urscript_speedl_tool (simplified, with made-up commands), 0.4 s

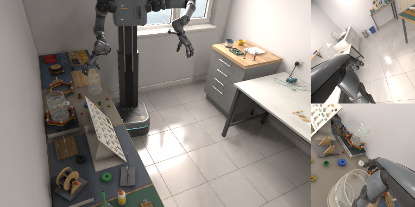R -470 930 1622, -1 100 1, -65 0 -76, 96, tips 17 -20 119, 30 113 119, 6 115 120, -19 114 117. L 257 722 1615, 1 100 1, -70 0 72, 96, tips 17 13 122, 29 -106 123, 6 -107 125, -18 -107 121. Base. Camera 1143, 3 61 80, 100 -6 0

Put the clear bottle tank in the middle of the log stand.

right: speedl(in_tool([-0.002, 0.000, 0.040, 0.00, 0.00, 0.00]), a=5)
right: rq_move(0)
right: set_thumb([0.000, -0.005, -0.005])
right: set_index([-0.001, -0.004, 0.002])
right: set_middle([0.000, -0.007, 0.003])
right: set_ring([0.000, 0.000, 0.000])
left: speedl(in_tool([0.000, 0.000, 0.000, 0.00, 0.00, 0.00]), a=5)
left: rq_move(0)
left: set_thumb([0.000, 0.000, 0.000])
left: set_index([0.000, 0.000, 0.000])
left: set_middle([0.000, 0.000, 0.000])
left: set_ring([0.000, 0.000, 0.000])
set_base([0.000, 0.000, 0.000])
